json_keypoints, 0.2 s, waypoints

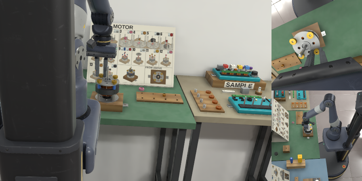R 362 -96 122, 0 0 -100, 11 99 0, 19. Base. Camera -681 -148 491, 92 -8 -38, -6 -100 7
{"arm": {"points": [362.4, -95.6, 241.6, 360.1, -114.8, 121.6, 364.5, -76.5, 121.6]}, "base": [0.0, 0.0, 0.000]}

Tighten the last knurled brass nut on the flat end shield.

{"arm": {"points": [361.9, -95.4, 241.4, 360.5, -105.4, 121.5, 362.9, -85.6, 121.4]}}
